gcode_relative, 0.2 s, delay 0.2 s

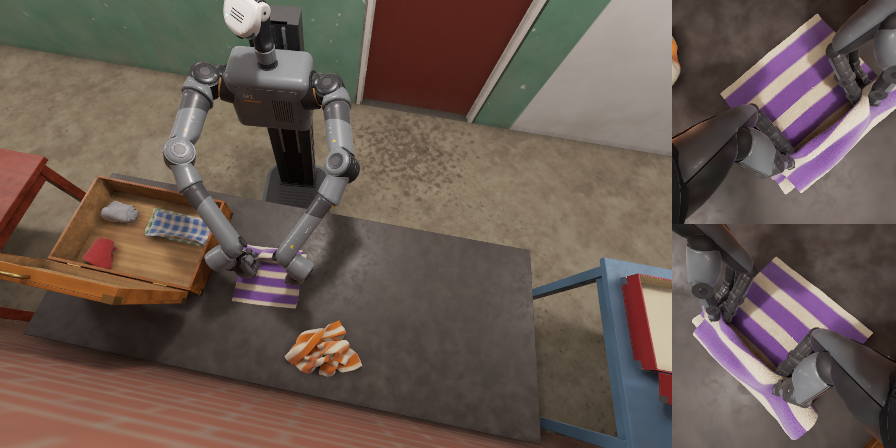R 599 -21 800, -70 16 -69, 71 26 -66, 3, tips 16 31 124, 24 49 125, 6 51 125, -13 47 121. L 609 125 800, -71 -8 -70, -70 18 69, 0, tips 16 -35 124, 24 -51 125, 6 -50 126, -13 -48 121. Base. Camera 930 286 1999, -39 -1 -92, -9 100 3

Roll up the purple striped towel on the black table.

T1 G91 G1 X0.9 Y0.5 Z2.3 A0.0 B0.0 C0.0 S8.1
T1 M100 (thumb) -4.0 -45.0 17.0
T1 M100 (index) 4.0 41.1 12.0
T1 M100 (middle) 0.0 31.1 6.0
T1 M100 (ring) -2.0 23.4 0.1
T2 G91 G1 X0.3 Y0.1 Z3.3 A0.0 B0.0 C0.0 S6.6
T2 M100 (thumb) -5.0 48.9 19.9
T2 M100 (index) 4.0 -40.5 12.2
T2 M100 (middle) 0.0 -35.1 8.0
T2 M100 (ring) -2.0 -22.4 0.1
